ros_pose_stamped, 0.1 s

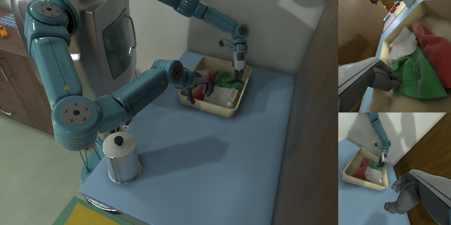R 442 -95 1002, 13 16 -98, 62 75 21, 42, tips 15 18 125, 21 75 125, 4 75 125. L 573 281 821, 11 0 -99, -22 98 -3, 0, tips 15 -44 124, 22 -49 125, 8 -49 126. Base. Camera 519 -775 1582, -19 69 -70, 97 26 0
right_pose: {position: {x: 0.4418, y: -0.0947, z: 1.0018}, orientation: {x: 0.336, y: 0.936, z: 0.099, w: 0.035}}
right_gripper: {position: 0.0418}
right_thumb: {thumb_x: 0.0150, thumb_y: 0.0184, thumb_z: 0.1246}
right_index: {index_x: 0.0212, index_y: 0.0752, index_z: 0.1254}
right_middle: {middle_x: 0.0043, middle_y: 0.0753, middle_z: 0.1251}
left_pose: {position: {x: 0.5729, y: 0.2805, z: 0.8211}, orientation: {x: -0.111, y: 0.992, z: -0.008, w: 0.056}}
left_gripper: {position: 0.0000}
left_thumb: {thumb_x: 0.0151, thumb_y: -0.0441, thumb_z: 0.1242}
left_index: {index_x: 0.0221, index_y: -0.0493, index_z: 0.1252}
left_middle: {middle_x: 0.0084, middle_y: -0.0493, middle_z: 0.1258}
base: {forward: 0.0000, left: 0.0000, turn_left: 0.000}

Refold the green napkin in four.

right_pose: {position: {x: 0.4422, y: -0.0943, z: 1.0014}, orientation: {x: 0.336, y: 0.936, z: 0.099, w: 0.035}}
right_gripper: {position: 0.0423}
right_thumb: {thumb_x: 0.0152, thumb_y: 0.0181, thumb_z: 0.1246}
right_index: {index_x: 0.0212, index_y: 0.0755, index_z: 0.1254}
right_middle: {middle_x: 0.0043, middle_y: 0.0756, middle_z: 0.1250}
left_pose: {position: {x: 0.5712, y: 0.2812, z: 0.8226}, orientation: {x: -0.111, y: 0.992, z: -0.007, w: 0.055}}
left_thumb: {thumb_x: 0.0176, thumb_y: -0.0636, thumb_z: 0.1152}
left_index: {index_x: 0.0196, index_y: -0.0373, index_z: 0.1192}
left_middle: {middle_x: 0.0049, middle_y: -0.0413, middle_z: 0.1208}
